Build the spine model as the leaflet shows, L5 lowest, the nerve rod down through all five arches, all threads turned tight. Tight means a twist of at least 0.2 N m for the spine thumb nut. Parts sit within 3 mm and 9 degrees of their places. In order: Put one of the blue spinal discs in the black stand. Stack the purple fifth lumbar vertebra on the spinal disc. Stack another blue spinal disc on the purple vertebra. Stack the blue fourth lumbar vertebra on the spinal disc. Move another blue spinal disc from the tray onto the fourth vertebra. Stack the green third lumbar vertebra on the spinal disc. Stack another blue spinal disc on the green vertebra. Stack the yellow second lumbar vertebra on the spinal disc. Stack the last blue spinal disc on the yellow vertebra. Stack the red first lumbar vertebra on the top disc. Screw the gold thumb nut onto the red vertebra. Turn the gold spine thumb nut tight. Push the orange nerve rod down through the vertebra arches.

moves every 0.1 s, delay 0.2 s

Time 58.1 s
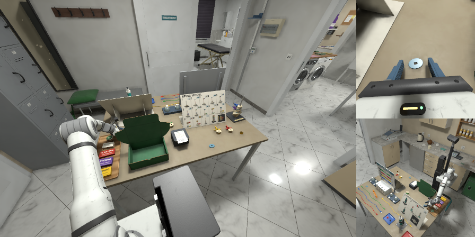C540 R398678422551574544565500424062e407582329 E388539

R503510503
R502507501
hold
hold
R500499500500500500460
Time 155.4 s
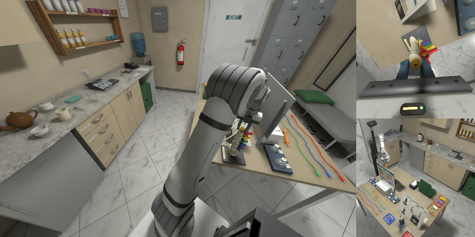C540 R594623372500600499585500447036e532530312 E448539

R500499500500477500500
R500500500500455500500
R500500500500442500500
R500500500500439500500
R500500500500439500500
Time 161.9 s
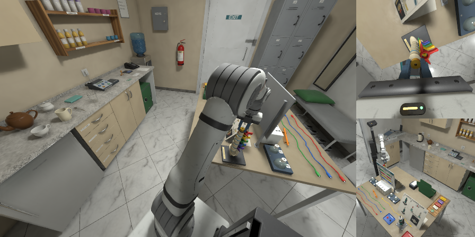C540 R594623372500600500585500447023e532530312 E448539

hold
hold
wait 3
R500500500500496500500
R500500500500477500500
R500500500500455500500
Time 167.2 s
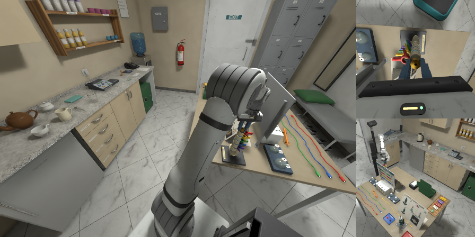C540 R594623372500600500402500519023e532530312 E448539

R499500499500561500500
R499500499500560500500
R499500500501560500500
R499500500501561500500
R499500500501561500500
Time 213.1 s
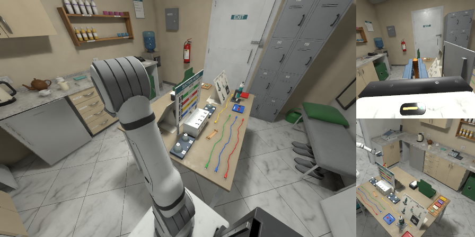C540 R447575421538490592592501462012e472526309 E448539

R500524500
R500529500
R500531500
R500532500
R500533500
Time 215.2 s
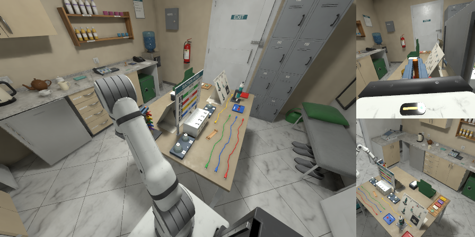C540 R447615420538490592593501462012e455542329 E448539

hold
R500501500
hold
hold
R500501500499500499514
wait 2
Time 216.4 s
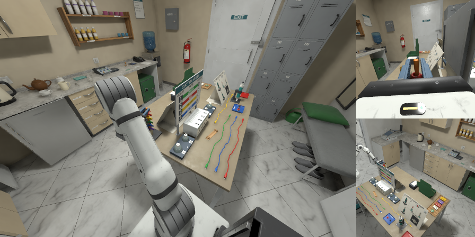C540 R447617420538490592592500462025e454543329 E448539

R488492473500500500540
R489487473500500500540
R489483474500500500540
R490481475500500500539
R492483479
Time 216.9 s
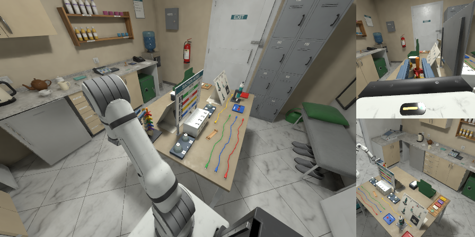C540 R441613408538490592593500462035e453540322 E448539

R494487485
R496492491
hold
R500499499
hold
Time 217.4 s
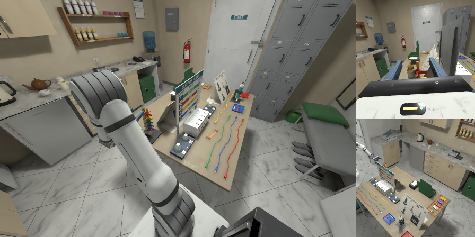C540 R438607400538490592593500462070e454534314 E448539

hold
hold
hold
hold
hold
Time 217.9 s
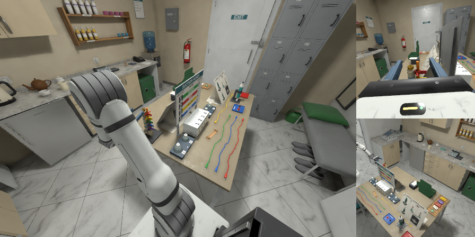C540 R438607400538490592592500462070e454534313 E448539

hold
hold
hold
hold
hold
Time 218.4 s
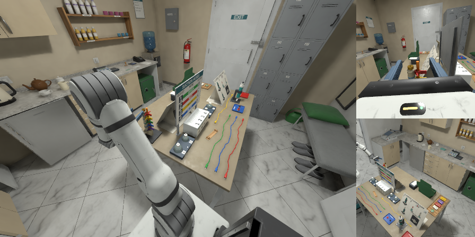C540 R438607400538490592592500462070e454534313 E448539

done
